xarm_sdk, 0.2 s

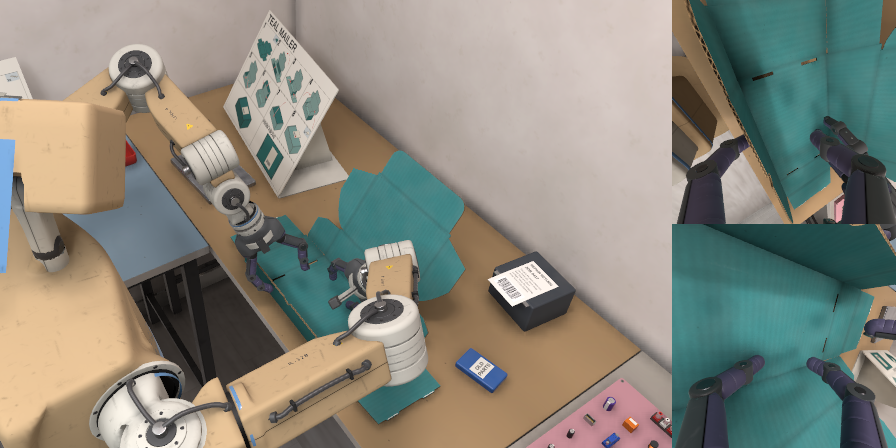R 505 -19 36, 6 59 -81, -2 81 59, 48, tips 0 -30 145, 0 34 147. L 419 51 79, 33 -25 -91, 88 -25 39, 65, tips 0 38 146, 0 -43 147. Base. Camera -59 -659 1019, 47 56 -68, 78 -62 3
right.set_servo_cartesian([504.7, -18.5, 35.6, 144.1, 3.3, 178.7])
right.set_gripper_position(323)
right.move_thumb(0.0, -30.4, 145.5)
right.move_index(0.0, 34.1, 146.7)
left.set_servo_cartesian([418.7, 51.3, 79.3, 156.5, 8.1, 70.8])
left.set_gripper_position(436)
left.move_thumb(0.0, 38.2, 145.7)
left.move_index(0.0, -43.1, 147.1)
base.move(0.0, 0.0, 0.0)

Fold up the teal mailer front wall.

right.set_servo_cartesian([501.5, -19.1, 26.7, 143.9, 2.7, 178.7])
right.set_gripper_position(483)
right.move_thumb(0.0, -54.4, 147.5)
right.move_index(0.0, 34.7, 146.4)
left.set_servo_cartesian([441.0, 52.7, 80.0, 157.1, 9.6, 74.9])
left.set_gripper_position(310)
left.move_index(0.0, -26.1, 145.1)
